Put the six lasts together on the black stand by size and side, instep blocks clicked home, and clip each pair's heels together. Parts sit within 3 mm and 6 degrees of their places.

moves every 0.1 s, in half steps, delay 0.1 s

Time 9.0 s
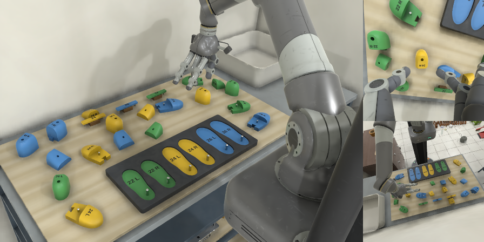C536 R523669549495600493438492422064t500455676i530625657m500542678r470625656e556561468

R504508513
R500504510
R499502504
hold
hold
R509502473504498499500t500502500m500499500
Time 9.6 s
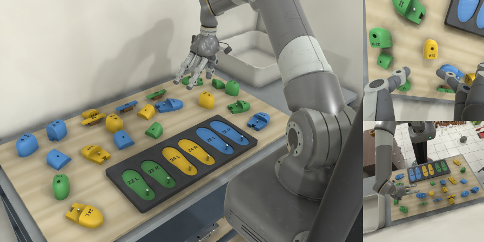C536 R523671551495600493438491422064t500455676i530625657m500542678r470625656e556564470

R520506449509498496500t500504500i500499500m500495500r500499501
R521502441509498494500t500515497i500497503m500477495r500495505
R518502450507498493500t500504499i500499500m500494499r500499501
R511504472t500518496i500496504m500477494r500495504
R504500489500500498500t500496502i500501499m500510503r500502498
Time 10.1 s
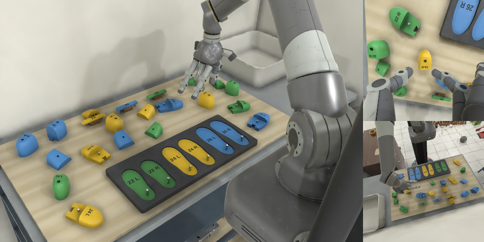C536 R528672541499600500439499421041t500463675i530624658m500528675r470623659e557551462

Rt500495502i500505496r500505496
Rt500491502i500505496r500503497
Rr500504496
hold
R500518502
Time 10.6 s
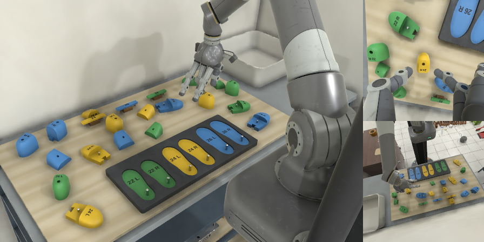C536 R528672539500600500439500421054t500460676i530625657m500537678r470622659e557550461

R500546502
R500562502
R500558500
R500538498
hold
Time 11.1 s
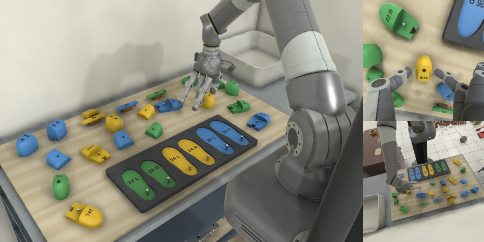C536 R528683540500600500439500421055t500459676i530623658m500538678r470624657e556556465

R500502500
hold
hold
Rt500508500m500491500
Rt500512500m500488500
Rt500512500m500488500
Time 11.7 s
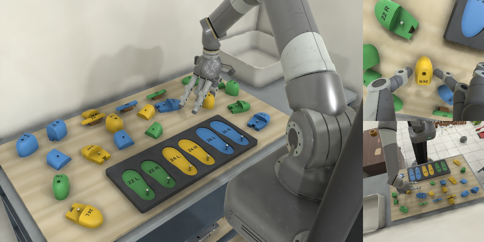C536 R528685540500600500439500421049t500462676i530623658m500534678r470624657e556557465

Rt500504500m500499500
Rt500508497i500499500m500484494r500497503
Rt500518493i500496503m500468487r500493506
Rt500526489i500493506m500457480r500493506
Ri500493505m500460482r500492506
